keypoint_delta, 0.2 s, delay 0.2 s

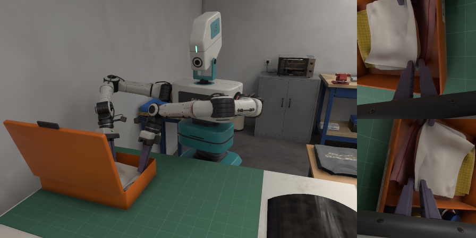R -301 584 1008, 16 89 -42, -26 -38 -89, 14. L -165 581 969, -27 91 -31, 26 38 89, 11. Base. Camera 629, 0 34 94, 100 1 0

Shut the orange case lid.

R500493503501501504499498496 L501493502502502508498498497 B500500500
